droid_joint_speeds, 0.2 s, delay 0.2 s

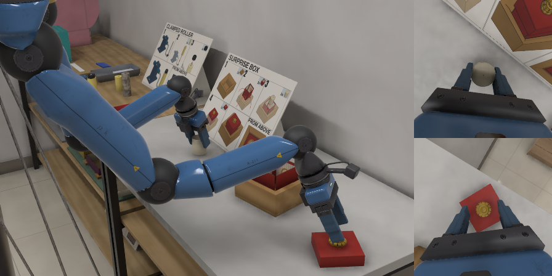R joints 2 29 75 -14 -83 -148, 683 -287 73, 35 -25 -90, -57 -82 0, 64. L joints 13 7 104 -9 -90 -157, 525 358 45, 30 23 -93, 61 -79 0, 46. Torso joints 685. Base. Camera 138 -1230 763, 23 89 -40, 96 -27 -4

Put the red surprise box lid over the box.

[0.00, 0.00, 0.00, 0.00, 0.00, 0.00, 0.32, -0.47, 0.19, 0.08, -0.13, -0.31, 0.27, 0.61, 0.000, 0.000, 0.000, 0.00]
